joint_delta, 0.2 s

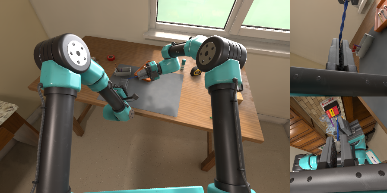R joints -4 56 72 59 76 160, 678 -6 153, -17 96 -23, -16 -25 -95, 12. L joints -12 55 125 -8 -98 78, 654 83 131, 93 -28 24, 19 -19 -96, 5. Camera 48 -4 696, 66 -3 -75, -5 -100 0

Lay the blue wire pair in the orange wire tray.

R502499500499502569488 L500506497498485494496
